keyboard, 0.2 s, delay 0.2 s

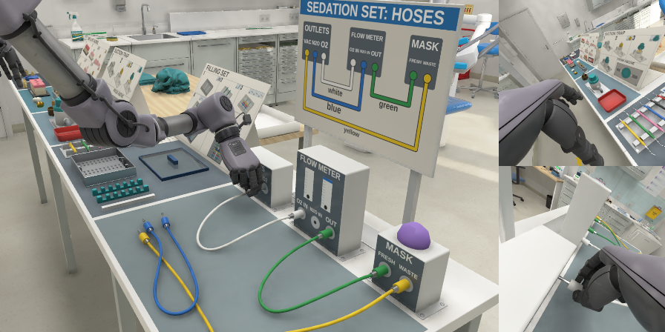R 5 501 1016, 10 99 6, 53 0 -85, 10, tips 15 33 124, 22 60 125, 5 57 125, -12 43 56, -28 40 51. L -704 290 1348, 18 97 15, 42 6 -91, 96, tips 15 12 123, 26 -105 124, 5 -106 125, -16 -106 122, -40 -102 103. Base. Camera 1430, 0 39 92, 100 0 0

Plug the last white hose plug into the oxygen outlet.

R> x10 index 1 0 1
